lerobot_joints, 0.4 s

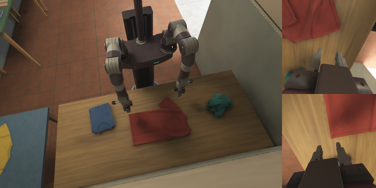R joints 6 41 30 102 2 7 -97, 389 -220 931, 0 0 -100, 100 -1 0, 43. L joints 4 32 42 104 2 2 -96, 349 210 934, 0 0 -100, -100 0 0, 43. Torso joints 858. Base. Camera 846 -120 2073, -44 2 -90, 20 98 -7
{"right_j1.pos": 5.6, "right_j2.pos": 41.0, "right_j3.pos": 30.2, "right_j4.pos": 102.3, "right_j5.pos": 1.8, "right_j6.pos": 6.8, "right_j7.pos": -96.7, "right_grip.pos": 46, "left_j1.pos": 4.2, "left_j2.pos": 31.9, "left_j3.pos": 41.9, "left_j4.pos": 104.4, "left_j5.pos": 1.6, "left_j6.pos": 1.9, "left_j7.pos": -95.8, "left_grip.pos": 46, "t1.pos": 857.6, "forward.pos": 0.0, "left.pos": 0.0, "turn_left.pos": 0.0}

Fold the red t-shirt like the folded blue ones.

{"right_j1.pos": 4.9, "right_j2.pos": 52.3, "right_j3.pos": 29.9, "right_j4.pos": 92.3, "right_j5.pos": -1.5, "right_j6.pos": 5.8, "right_j7.pos": -92.7, "right_grip.pos": 39, "left_j1.pos": -6.0, "left_j2.pos": 42.8, "left_j3.pos": 43.9, "left_j4.pos": 97.9, "left_j5.pos": 1.6, "left_j6.pos": -5.0, "left_j7.pos": -85.6, "left_grip.pos": 38, "t1.pos": 857.9, "forward.pos": 0.1, "left.pos": 0.0, "turn_left.pos": 0.0}
